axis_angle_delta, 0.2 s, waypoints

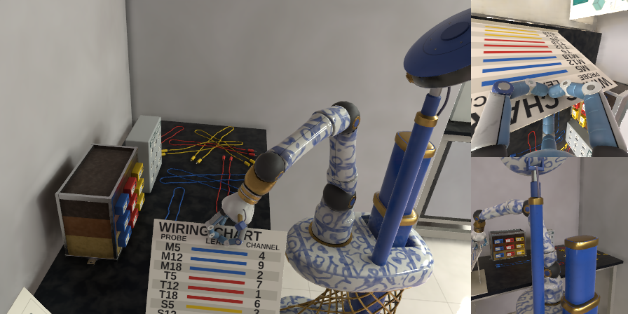R 523 262 238, 50 4 -87, 68 -64 36, 6, tips 0 -11 130, 6 3 129, -14 6 130. Base. Camera 648 1104 990, -16 -85 -50, -99 14 7

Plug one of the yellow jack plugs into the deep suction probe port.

position: 0.0 0.0 0.0; rotation: -0.98 0.06 -0.19 0.3; gripper: 4.3; thumb: 0.0 -2.1 0.3; index: 1.9 1.1 0.3; middle: -1.3 1.0 0.2
base: 0.0 0.0 0.0
